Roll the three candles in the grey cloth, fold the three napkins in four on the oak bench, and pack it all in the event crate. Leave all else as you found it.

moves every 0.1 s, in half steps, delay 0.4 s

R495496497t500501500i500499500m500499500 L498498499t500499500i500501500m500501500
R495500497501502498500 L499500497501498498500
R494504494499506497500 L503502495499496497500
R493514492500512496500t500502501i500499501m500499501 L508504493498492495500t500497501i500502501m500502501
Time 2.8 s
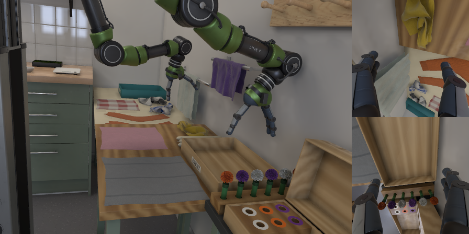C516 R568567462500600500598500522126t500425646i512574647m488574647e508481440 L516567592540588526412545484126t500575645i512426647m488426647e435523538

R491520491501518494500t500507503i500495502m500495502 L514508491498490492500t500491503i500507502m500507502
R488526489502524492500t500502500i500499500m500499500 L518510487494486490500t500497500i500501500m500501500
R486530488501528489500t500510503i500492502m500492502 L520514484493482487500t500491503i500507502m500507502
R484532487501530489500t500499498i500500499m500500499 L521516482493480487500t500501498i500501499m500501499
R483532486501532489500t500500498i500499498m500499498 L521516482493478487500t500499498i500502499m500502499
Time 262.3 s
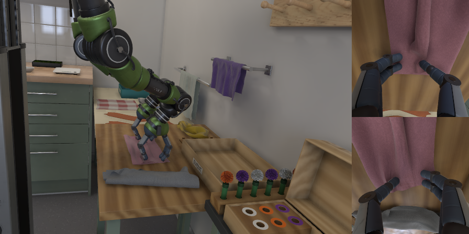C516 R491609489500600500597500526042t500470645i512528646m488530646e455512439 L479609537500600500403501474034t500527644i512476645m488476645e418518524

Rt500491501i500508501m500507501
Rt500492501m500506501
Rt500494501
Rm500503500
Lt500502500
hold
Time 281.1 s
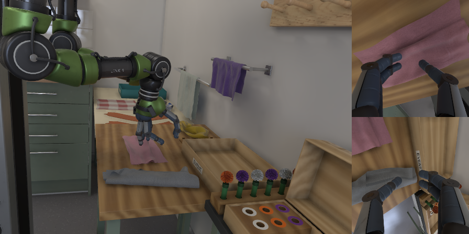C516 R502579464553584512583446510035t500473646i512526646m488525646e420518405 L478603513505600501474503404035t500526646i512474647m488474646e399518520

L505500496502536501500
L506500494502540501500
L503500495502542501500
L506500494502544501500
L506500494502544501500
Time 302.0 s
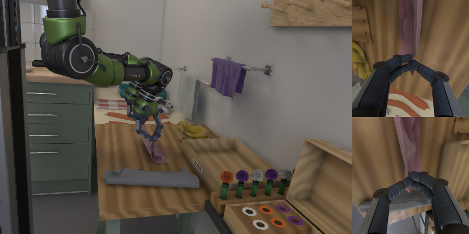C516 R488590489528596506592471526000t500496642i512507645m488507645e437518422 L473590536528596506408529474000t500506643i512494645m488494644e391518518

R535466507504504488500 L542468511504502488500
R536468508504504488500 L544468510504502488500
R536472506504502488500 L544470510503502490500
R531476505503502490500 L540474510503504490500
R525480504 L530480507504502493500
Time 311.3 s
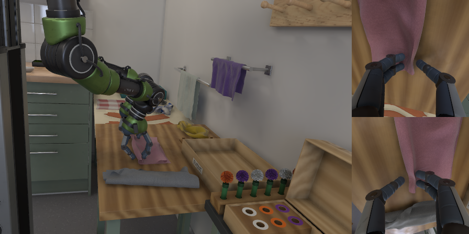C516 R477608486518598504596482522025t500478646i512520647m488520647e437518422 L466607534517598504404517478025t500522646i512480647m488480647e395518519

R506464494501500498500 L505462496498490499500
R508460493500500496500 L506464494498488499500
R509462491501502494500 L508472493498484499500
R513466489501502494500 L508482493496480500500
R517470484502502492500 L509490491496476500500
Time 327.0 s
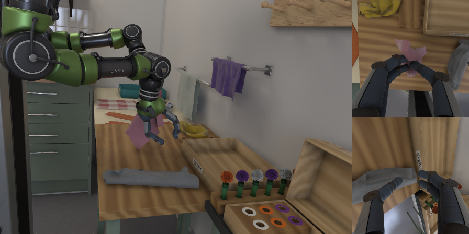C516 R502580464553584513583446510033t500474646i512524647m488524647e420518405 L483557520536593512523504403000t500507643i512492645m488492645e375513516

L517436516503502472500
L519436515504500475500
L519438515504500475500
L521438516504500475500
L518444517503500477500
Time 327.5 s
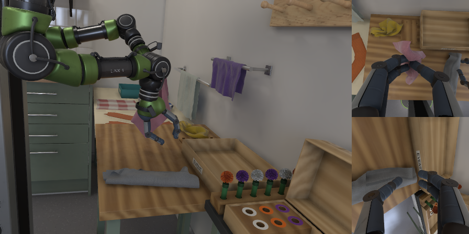C516 R502580464553584513583446510033t500474646i512524647m488524647e420518405 L487543523554583514522502403000t500507643i512492645m488492645e370511513

L517450514502500479500
L512462511501500485500
L510472507501500489500
L504484505501500494500
hold
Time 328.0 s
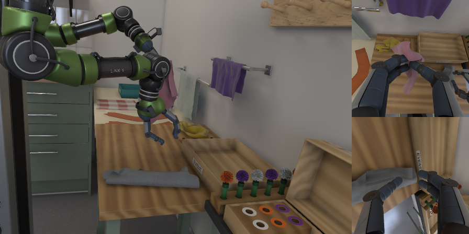C516 R502580464553584513583446510033t500474646i512524647m488524647e420518405 L492529526568571516523501403000t500507643i512492645m488492645e370511510

hold
hold
hold
hold
hold
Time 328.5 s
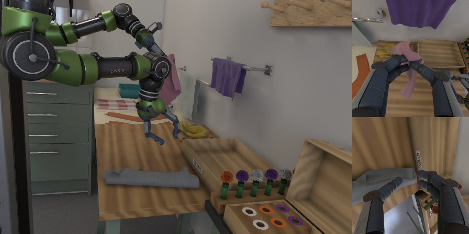C516 R502580464553584513583446510033t500474646i512524647m488524647e420518405 L493525528573567517522500403000t500507643i512492645m488492645e370511509

hold
hold
hold
hold
hold
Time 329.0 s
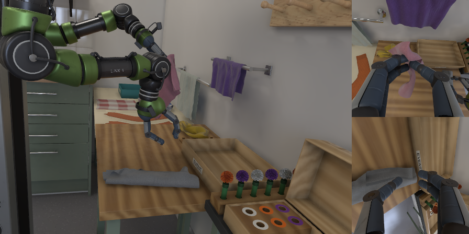C516 R502580464553584513583446510033t500474646i512524647m488524647e420518405 L493525528573567517522500403000t500507643i512492645m488492645e370511509

hold
hold
hold
hold
hold
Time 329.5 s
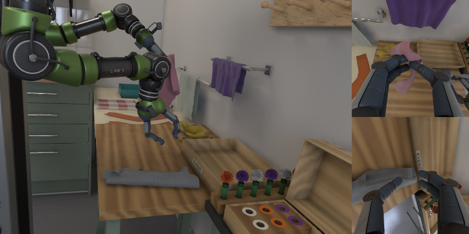C516 R502580464553584513583446510033t500474646i512524647m488524647e420518405 L493525528573567517522500403000t500507643i512492645m488492645e370511509

hold
hold
hold
hold
hold
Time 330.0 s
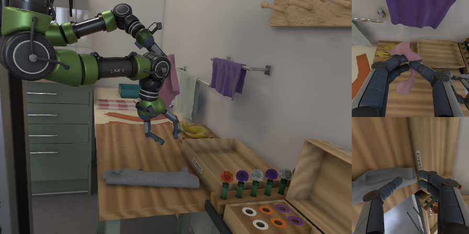C516 R502580464553584513583446510033t500474646i512524647m488524647e420518405 L493525528573567517522500403000t500507643i512492645m488492645e370511509

hold
hold
hold
hold
R508498506503502495500i500501500m500501500 L504496500
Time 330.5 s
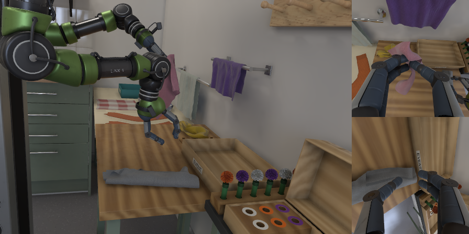C516 R502580464553584513583446510033t500474646i512524647m488524647e420518405 L493525528573567517522500403000t500507643i512492645m488492645e370511509

R519496515506504489500t500498500i500502500m500502500 L508492502
R534494525511508483500 L514486503
R548492533514508478500t500497500i500503500m500503500 L519482503
R560488541520510472500i500502500 L523478503
R567486545521512468500t500498500i500503500m500503500 L528474503
R566482547524512468500 L528472503
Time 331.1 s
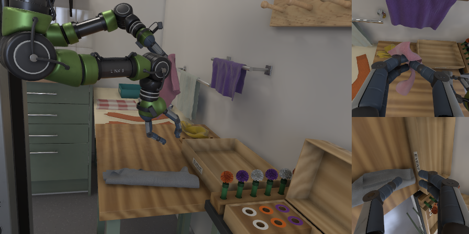C516 R504579466556582513581442508035t500474646i512525647m488525647e420518405 L494524528573567517522500403000t500507643i512492645m488492645e371511509

R564480546524512468500t500497500i500503500m500503500 L528472503
R560476544527510467500 L526470503
R557476542527510467500t500497500i500503500m500503500 L524470502
R553474540526510469500 L522468501
R550472538528510469500t500497500i500503500m500503500 L522468501500502500500
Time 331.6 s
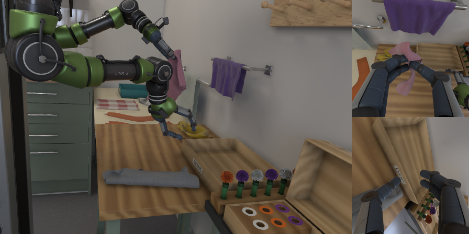C516 R518576475573565519567427492041t500471646i512529647m488529647e423518407 L500519529573567517522500403000t500507643i512492645m488492645e379514512

R545470538527508471500 L522466501
R542470536527506471500t500497500i500503500m500503500 L521466500
R536468535527506471500 L519464499
R532468533529506472500t500497500i500503500m500503500 L519462499
R529466531530504473500 L519460499
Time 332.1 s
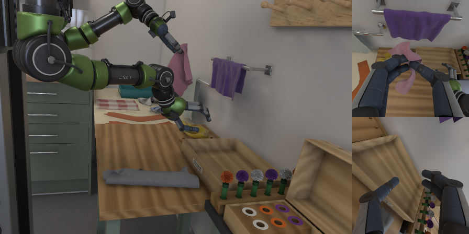C516 R531570484588542523547417471048t500467646i512532647m488532647e426519410 L506513529573567516522500402000t500507643i512492645m488492645e388517516

R525468529529504475500t500497500i500503500m500503500 L517460498
R522468527529502475500 L516460495
R517468527529502475500t500497500i500503500m500503500 L516462495
R514468525529502475500 L515462492
R507468524528500477500t500497500i500503500m500503500 L515464492
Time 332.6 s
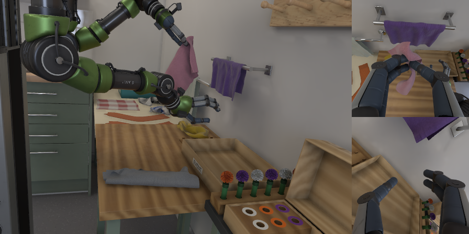C516 R539563492595517525528417452055t500463646i512536647m488536647e429519412 L511505529573567516522500402000t500507643i512492645m488492645e398518519

R505468521530500478500 L514466491
R502470522529498479500t500497500i500503500m500503500 L512468491
R497476519526496482500 L509474487
R495480513522496485500 L508476486
R495482509519498485500t500498500i500502500m500502500 L506480485
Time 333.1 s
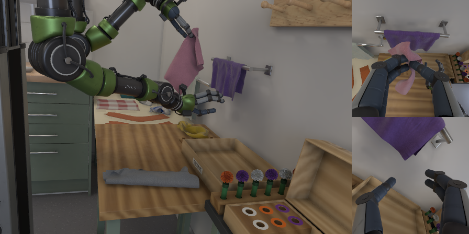C516 R543556498597494525512426434062t500460646i512539647m488539647e432519415 L515497528573567516522500402000t500507643i512492645m488492645e408519522

R492482507521498486500 L509476480
R488482509524498485500i500502500m500502500 L510476473
R481484510527494483500t500498500i500502500m500502500 L513474468
R479484509527492483500i500502500 L513476464
R476486507529492484500t500497500i500503500m500503500 L511480463
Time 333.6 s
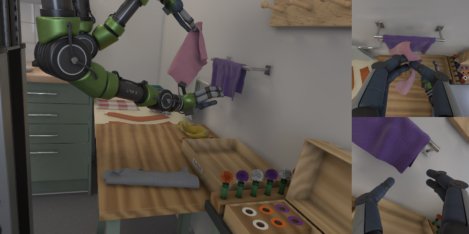C516 R543550501594478524505438422068t500457646i512542647m488542647e434519418 L517491526573567516522500402000t500507643i512492645m488492645e416518523

R475488505529492484500 L508486464
R470492502528490486500t500497500i500503500m500503500 L506490463
R467492498528488486500 L506494464
R465494497527488487500t500497500i500503500m500503500 L506494463
R463496494527488487500 L505496462
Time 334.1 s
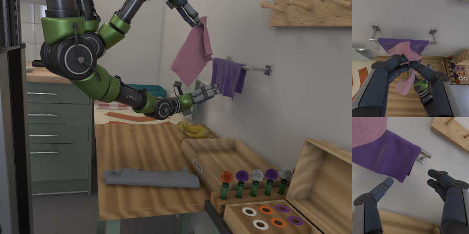C516 R539547503590462522503455411073t500454646i512544647m488544647e437518420 L520487519572567516522500402000t500507643i512492645m488492645e422517523

R461500493527486487500t500497500i500503500m500503500 L506496460
R458500489527486487500i500503500m500503500 L504496459
R457502486526486489500t500497500i500503500m500503500 L504496459
R454504484525486491500i500503500m500503500 L504496459
R455504483524484493500t500497500 L503498461
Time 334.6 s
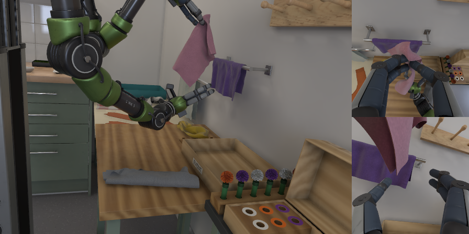C516 R532546503584449520507474404080t500451646i512548647m488548647e439518423 L522486511573567516522500402000t500507643i512492645m488492645e425517521

R459502483523486492500i500502500m500502500 L502498462
R466502484519488494500 L499500468
R473502488514492496500 L499498477
R481500492508494498500 L499498486
L498498492
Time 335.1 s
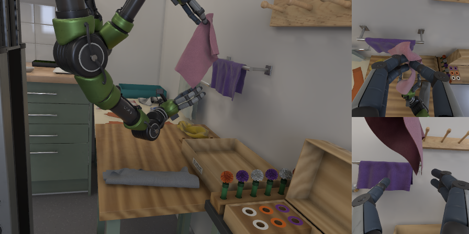C516 R523546500578440518517492402088t500447646i512552647m488551647e442517427 L523485502573567516522500402000t500507643i512492645m488492645e427516518

hold
hold
hold
hold
hold
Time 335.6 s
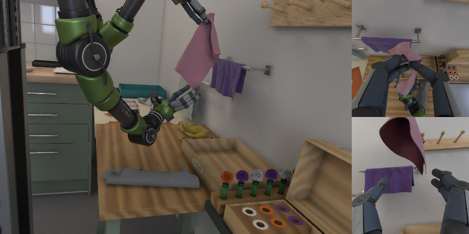C516 R518547498575437517522500403089t500446646i512552647m488552647e443517428 L524485498573567516522500402000t500507643i512492645m488492645e428516517

hold
hold
hold
hold
hold
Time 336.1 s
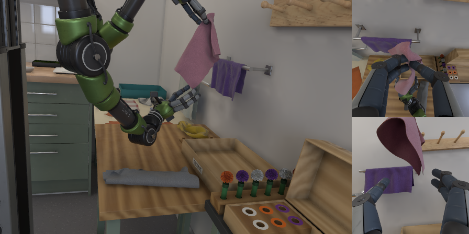C516 R518546498575436517522500402089t500446646i512552647m488552647e443517428 L524485498573567516522500402000t500507643i512492645m488492645e428516517

hold
hold
hold
hold
hold
hold
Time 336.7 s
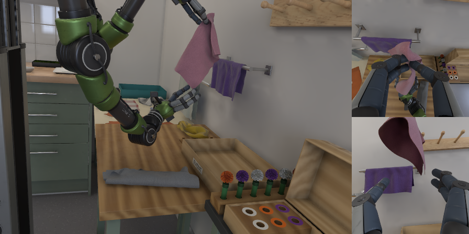C516 R518546498575436517522500402089t500446646i512552647m488552647e443517428 L524485498573567516522500402000t500507643i512492645m488492645e427516517

Rt500499500m500501500 L496498503
Rt500503500i500498500m500498500 L497500505
Rt500502500 L495500509
Rt500503500i500497500 L496500512
Rt500509500i500492500m500493500 L495500513
Rt500503500i500496500m500496500 L494502515
Rt500503500i500496500m500496500 L495504513500498500500
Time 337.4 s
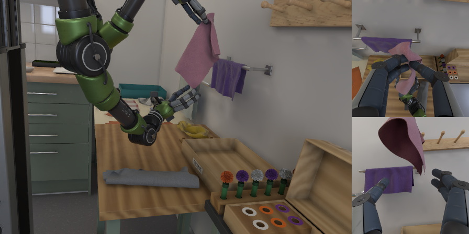C516 R518546498575436517522500402089t500446646i512552647m488552647e443517428 L523485499573567516522500402000t500507643i512492645m488492645e427516517

Rt500502500i500498500 L495504513
Rt500508499i500494499m500494499 L496504512
Rt500504500i500495500m500496500 L495504509
Rt500504500i500496500m500495500 L496506507
Rt500504500i500497500m500497500 L497506505
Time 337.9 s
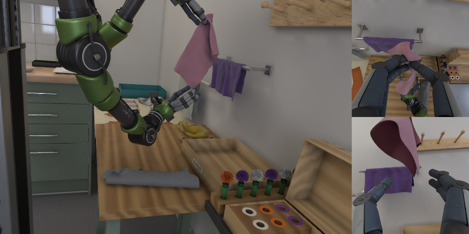C516 R518547498575436517522500402077t500453646i512546647m488547647e443517428 L523486502573567516522500402000t500507643i512492645m488492645e426516518

Rt500510498i500493499m500493499 L497508505
Rt500505500i500495500m500495500 L496510503
Ri500496500m500495500 L496512503
Rt500503500i500497500 L496512503
Rt500503500i500497500m500497500 L496514503
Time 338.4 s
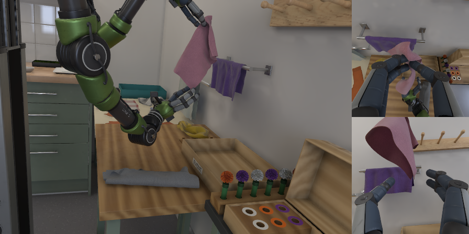C516 R518547498575436517522500402065t500459646i512540647m488541647e443517428 L523487504572567517523500403000t500507643i512492645m488492645e424517519

Rt500504500 L497514501
Rt500509498i500493499m500493499 L497516501
Rt500503500i500496500m500495500 L497514501
Rt500504500i500497500m500496500 L497510501
Rt500498501i500499501 L498506499
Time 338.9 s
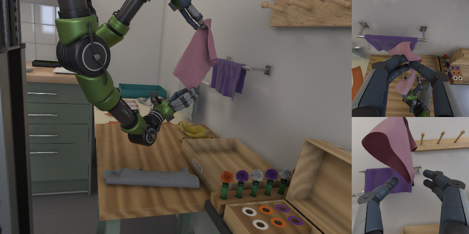C516 R518546498575436517522500402051t500466645i512534646m488535647e443517428 L522490505572567517523500403000t500507643i512492645m488492645e422517519

L498504499
hold
hold
hold
hold
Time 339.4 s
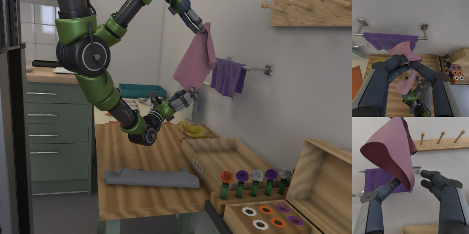C516 R518546498575436517522500402040t500472645i512529646m488529646e443517428 L522493505572567517523500403000t500507643i512492645m488492645e419518520

Rt500504499i500497499m500497499
Rt500503500i500496500m500497500
Rt500503500m500498500
Rt500508498i500493499m500494499
Rt500502500i500498500m500499500
R496498498t500506499i500495499m500495500
Rt500498501i500500501m500501501
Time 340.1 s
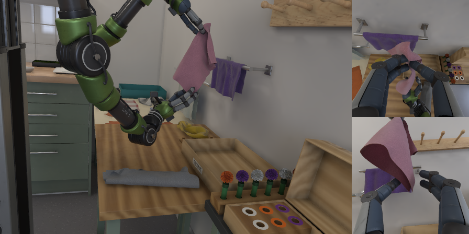C516 R518546498575436517522500402036t500473645i512526646m488527646e443517428 L522493505572567517523500403000t500507643i512492645m488492645e418518520

Rt500504499i500496499m500496499
Rt500498501i500502500m500500501
Rt500500501i500499500m500498500
Rt500501500i500498500
Rt500502500i500498500m500497500
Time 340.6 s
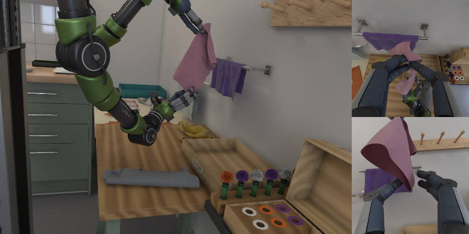C516 R518546498575436517522500402026t500479644i512521646m488522646e443517428 L522493505572567517523500403000t500507643i512492645m488492645e418518520

Rt500503500
R496498500t500508498i500495499m500493499
Rt500501500i500499500m500499500
Rt500506498i500494499m500495499
Rt500496502i500502501m500502501
Rm500501501
Rt500500501i500500501m500499500
Rt500503500i500498500m500497500
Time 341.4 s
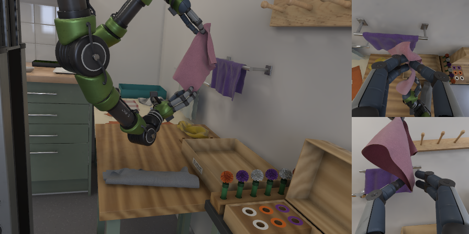C516 R518546498575436517522500402017t500483644i512517646m488517646e443517428 L523493505572567517523500403000t500507643i512492645m488492645e418518520

Rt500503499m500497499
Rt500508497i500494498m500493498
Rt500502500i500499500m500499500
Rt500506498i500495499m500495499
Rt500510496i500491497m500492497
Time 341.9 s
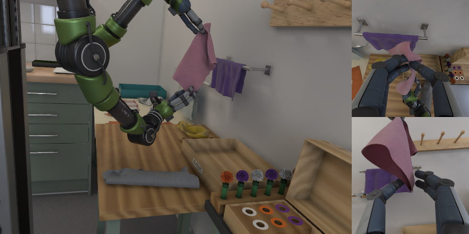C516 R518546498575436517522500402017t500483645i512517646m488516646e443517428 L523493505572567517523500403000t500507643i512492645m488492645e418518520

R496498498t500513494i500489496m500490496
Rt500509496
Rt500504499i500496499m500496499
Rt500502500i500498500m500498500
R498498499t500503499i500497499m500497499
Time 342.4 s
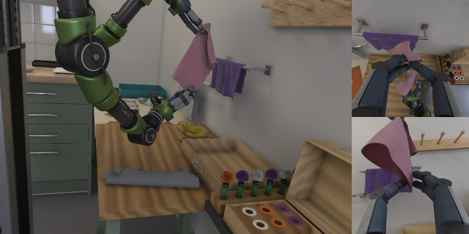C516 R518546498575436517522500402003t500491643i512511645m488510645e443517428 L523493505572567517523500403000t500507643i512492645m488492645e418518520

Rm500496499
Rt500505498i500495498m500495498
R496498498t500508497i500493498m500493498
Ri500492497m500492497
Rt500509496
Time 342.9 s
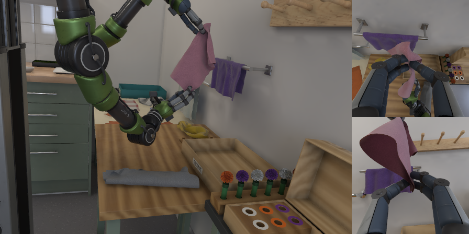C516 R518546498575436517522500402000t500494642i512508644m488507644e442517428 L522493505572567517523500403000t500507643i512492645m488492645e418518520

Ri500492497m500492497
hold
Rt500509496
Rm500491497
hold
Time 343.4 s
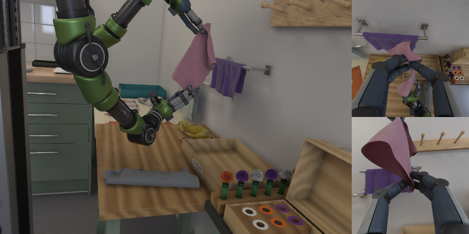C516 R518546498575436517522500402000t500495642i512507644m488507644e442517427 L523493505572567517523500403000t500507643i512492645m488492645e418518520

Rt500510495i500491496m500491496
hold
hold
R498498499498502499500 L498498504
R499496497496504500500 L497500510498502499500
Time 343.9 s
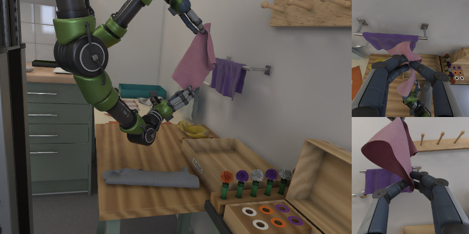C516 R518546498575436517522500402000t500495642i512507645m488506645e442517427 L523493505572567517523500403000t500507643i512492645m488492645e418518520

R500494496490508502500 L499500520
R500492496485510503500 L498502529496502500500
R501490494479510505500 L500504534494502499500
R500488491474510506500 L498508538494504499500
R500488491471512507500 L498510538494504499500
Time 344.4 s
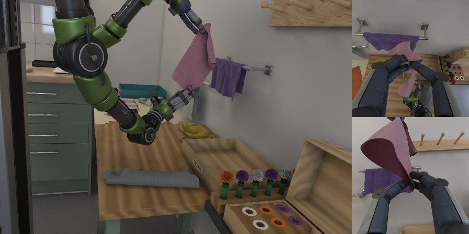C516 R518546497575437517521498402000t500495642i512507645m488506645e442517427 L523493506573567516522500402000t500507643i512492645m488492645e418518520

R498486490471512507500 L498510538495502497500
R499488493470510509500 L496512537495502497500
R499488493470510509500 L494512536494502499500
R499488493470508509500 L492514532494502499500
R498486492470508509500 L493516530494502499500
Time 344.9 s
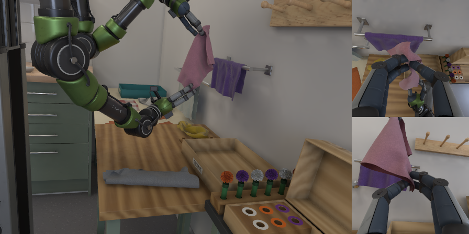C516 R519544496580443521513482403000t500495642i512507645m488506645e433519417 L523495514573567511520495402000t500507643i512492645m488492645e416518521

R498486492471508512500 L491520529494504499500
R498486492471508512500 L491524529494504499500
R499486493471506512500 L488528530493504501500
R498488495469504511500 L488528530493502501500
R498488495472504510500 L490528527493502501500
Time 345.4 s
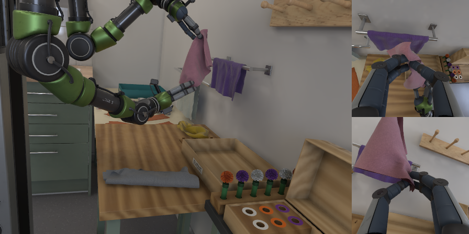C516 R519542495585454527508461408000t500495642i512507645m488506645e425518407 L522498521574567507518490402000t500507643i512492645m488492645e413518522

R497488496475502509500 L491528525495502502500
R497488494475504509500 L492530523495502502500
R496486491474504511500 L490532522495502502500
R494484490473504513500 L490534519492504502500
R493484492473502513500 L491536518492504502500
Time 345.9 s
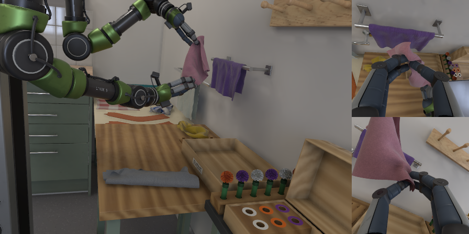C516 R519540494589468532509442419000t500495642i512507645m488506645e419517400 L520505527574567501515485402000t500507643i512492645m488492645e409519522

R492484494471500512500 L491538516492504502500
R492484494470500513500 L493538512494502503500
R490484493472500514500 L494536508495502502500
R490484493472498514500 L493534505495502502500
R490486493473498513500 L493534501493504501500
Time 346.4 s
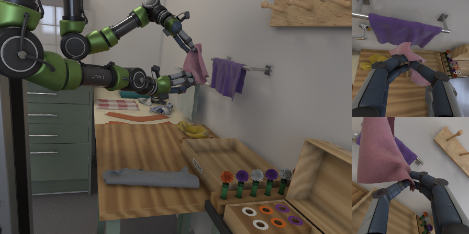C516 R518537492592483535513428432000t500495642i512507645m488506645e416516396 L519512532573568496513480403000t500507643i512492645m488492645e406519521

R489486494473498513500 L494534499492504502500
R491488495472498514500 L492536498
R491488495474496515500 L491536500495502502500
R491490495473496517500 L492536498495502502500
R489490494474496515500 L492536498492504502500
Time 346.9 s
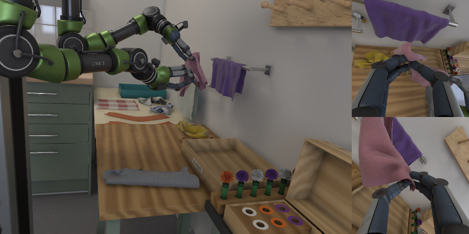C516 R517535491592501538522417449000t500495642i512507645m488506645e414515394 L518520533572569491511475404000t500507643i512492645m488492645e404519520

R489490494473496517500 L492536498492504502500
R489490494473494517500 L490538497
R489490494473494517500 L490538497495502502500
R488492493473494517500 L488538496495502502500
R487490495474494518500 L488538496492504502500
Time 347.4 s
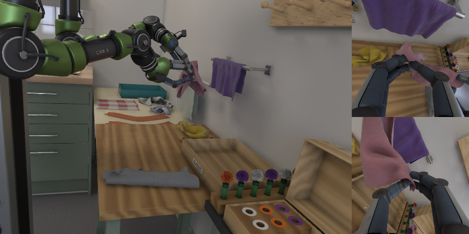C516 R515533490590520539533411468000t500495642i512507645m488506645e416516396 L516529533570569485510470405000t500507643i512492645m488492645e402519519

R487492495474492518500 L488538496
R487492495473492520500 L489538494494502503500
R487494495473492520500 L489540494494502503500
R487492495473492520500 L489538494494502503500
R487494495476492519500 L489536494495504502500
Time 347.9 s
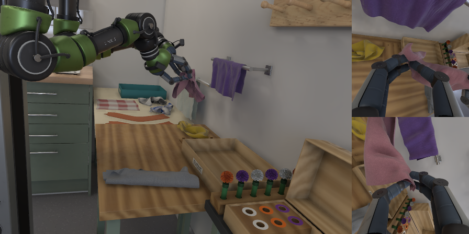C516 R513532489584539537546412488000t500495642i512507645m488506645e420517401 L515537532569570480508466406000t500507643i512492645m488492645e401519518

R488494496480492516500 L489528494
R490496497484494512500 L491522495497502501500
R494496499491496509500 L495514497
L496506498
R498498499498500504500
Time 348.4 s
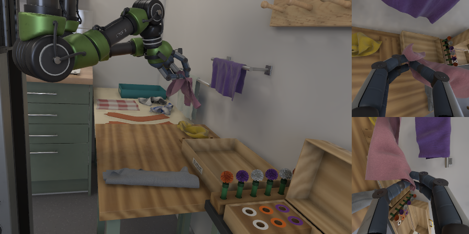C516 R510531488575558533559419508000t500495642i512507645m488506645e427519409 L513546531567570476507462408000t500507643i512492645m488492645e400518517

hold
hold
hold
hold
hold
